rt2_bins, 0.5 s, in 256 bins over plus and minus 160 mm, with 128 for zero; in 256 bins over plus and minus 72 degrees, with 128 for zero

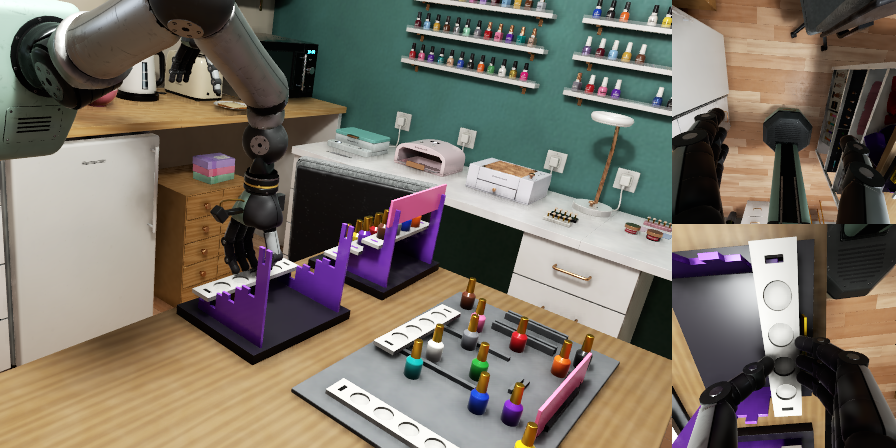R 265 -478 934, 0 -1 -100, 4 100 -1, 23, tips 0 -20 144, 23 21 146, 0 21 146, -23 21 146. L 585 79 1158, 0 0 -100, 0 -100 0, 126, tips 0 76 145, 23 -74 147, 0 -74 147, -23 -74 147. Base. Camera -457 -1147 1397, 77 54 -34, 61 -78 14

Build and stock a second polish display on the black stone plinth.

0 129 124 126 128 133 127 239 128 128 128 128 128 128 128 128 128 128 128 128 128 128 128 128 128 128 0 128 128 128 128 128 128 128 128 128 128 128 128 128 128 128
